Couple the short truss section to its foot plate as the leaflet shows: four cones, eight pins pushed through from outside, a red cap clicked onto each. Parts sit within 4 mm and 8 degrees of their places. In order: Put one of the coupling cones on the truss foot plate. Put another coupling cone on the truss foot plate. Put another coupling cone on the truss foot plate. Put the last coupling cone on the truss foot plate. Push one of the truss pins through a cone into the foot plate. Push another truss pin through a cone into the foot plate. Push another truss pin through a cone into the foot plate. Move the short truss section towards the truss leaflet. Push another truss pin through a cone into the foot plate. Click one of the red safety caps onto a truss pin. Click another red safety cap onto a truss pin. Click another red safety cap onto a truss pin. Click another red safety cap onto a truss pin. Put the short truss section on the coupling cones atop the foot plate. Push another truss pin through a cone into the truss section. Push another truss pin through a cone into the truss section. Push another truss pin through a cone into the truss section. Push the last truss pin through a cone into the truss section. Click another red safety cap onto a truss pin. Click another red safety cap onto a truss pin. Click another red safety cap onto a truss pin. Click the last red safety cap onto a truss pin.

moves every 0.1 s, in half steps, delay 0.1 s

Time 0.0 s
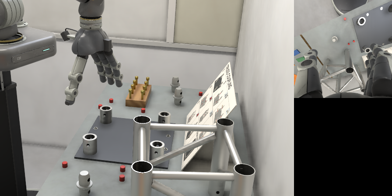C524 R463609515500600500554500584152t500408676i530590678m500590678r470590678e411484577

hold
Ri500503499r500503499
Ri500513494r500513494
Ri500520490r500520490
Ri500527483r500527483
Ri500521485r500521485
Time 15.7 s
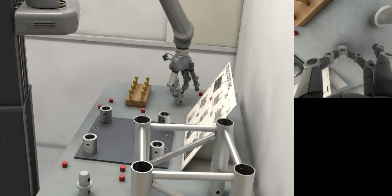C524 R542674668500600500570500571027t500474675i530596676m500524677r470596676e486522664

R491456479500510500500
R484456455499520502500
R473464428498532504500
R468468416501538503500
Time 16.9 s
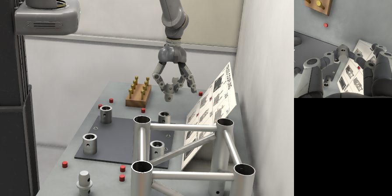C524 R527652625499600501599501513027t500474675i530594677m500524677r470594677e487495644

R479482418498536499500e506482464
R484502441500526500500e513498468
R492522466500514500500
R496530486
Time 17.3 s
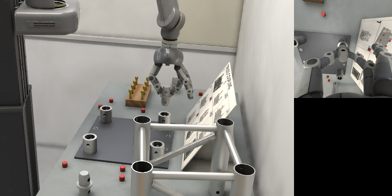C524 R523649608500600500599500488027t500474675i530594677m500524677r470594677e489491635

R499526497
R499514502500500500500
hold
R500498500
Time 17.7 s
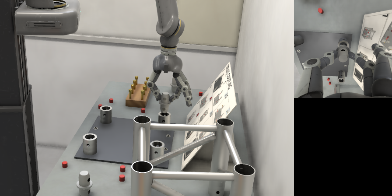C524 R522655607500600500599500486027t500474675i530594677m500524677r470594677e492495632

hold
hold
R500506500499500497500
R502514501497500496500
R499520502
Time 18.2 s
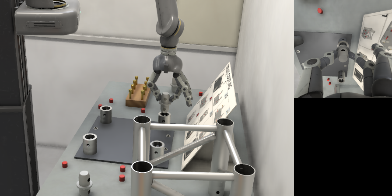C524 R523655607501600500599499485027t500474675i530594677m500524677r470594677e493495631

R499522502
R502524501501500498500
R503526499
R498526499
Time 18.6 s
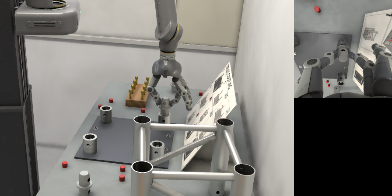C524 R523661607502600499599498485027t500474675i530594677m500524677r470594677e495499629

R498524499
R500520500
R500516500
R502508501
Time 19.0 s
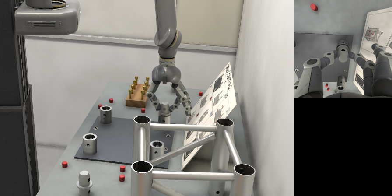C524 R523666607502600499599498485027t500474675i530594677m500524677r470594677e499503626

R500502500
hold
hold
R500500500
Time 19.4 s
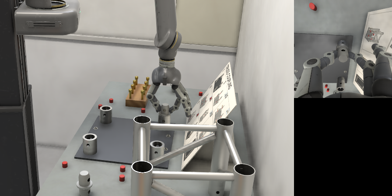C524 R523667607502600500599498485027t500474675i530594677m500524677r470594677e499503625

hold
hold
hold
R500498500
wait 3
R500500500t500519493m500471488
R500502500t500506499m500491498
Rt500499500m500501500
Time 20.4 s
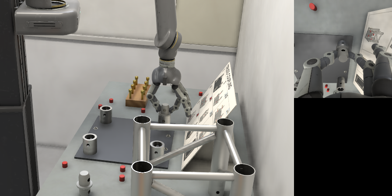C524 R523667607502600500599498485028t500473675i530594677m500524677r470594677e499503625

Rt500498500m500502500
Rt500497500m500503500
Rt500496500i500502499m500504500r500502499
Rt500493500i500516492m500506500r500516492
Ri500523487r500523487
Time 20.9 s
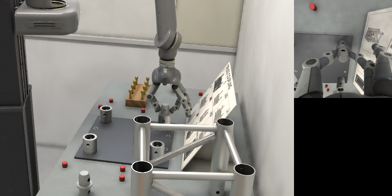C524 R523667607502600500599498485035t500470675i530595677m500528678r470595677e499504625

Rt500496500i500520487r500520487
Ri500514489r500514489
Ri500509492m500501501r500509492
Ri500509492r500509492
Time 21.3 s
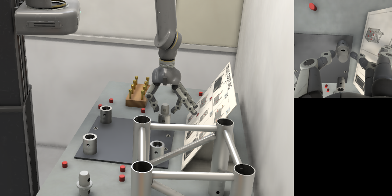C524 R523667607502600500599498485045t500464675i530616664m500532678r470616664e499504625

Ri500508493r500508493
Ri500505496r500505496
Rt500500501i500504496r500504496
Ri500501499r500501499
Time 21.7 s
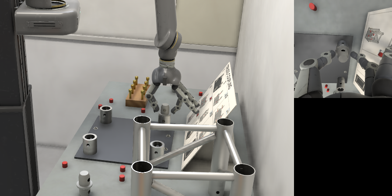C524 R523667607502600500599498485046t500464675i530624658m500533678r470624658e499504625

hold
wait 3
R498500499
hold
hold
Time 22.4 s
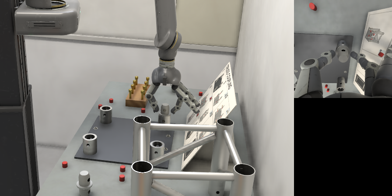C524 R523667607502600500599498485046t500464676i530625657m500533678r470625657e499504625

R500498500
R500484500
R499466502t500497500m500503500
R501448507498498499500t500496500m500504500
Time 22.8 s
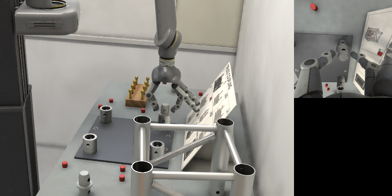C524 R523665607502600500599498485046t500464676i530625657m500533678r470625657e499502625

R501444519496494498500
R508462548490486497500
R512486577486478497500
R516498600481472497500e446518623
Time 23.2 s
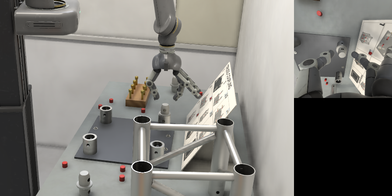C524 R524655614505600495600495493053t500461676i530625657m500537679r470625657e491495635

R517502605479470493500e437526623
R516504604480470491500e426534622
R515504606479468493500e422540612
R516504607479468493500e416548607
